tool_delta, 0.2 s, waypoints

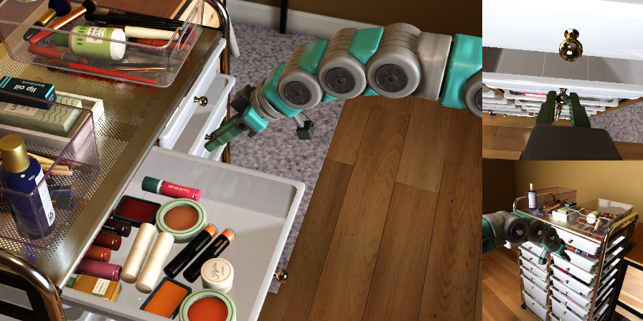R -41 794 860, -61 76 21, 32 0 95, 17. Camera 1545, 1 70 71, 100 -1 0

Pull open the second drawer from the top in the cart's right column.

R471501475500499500483
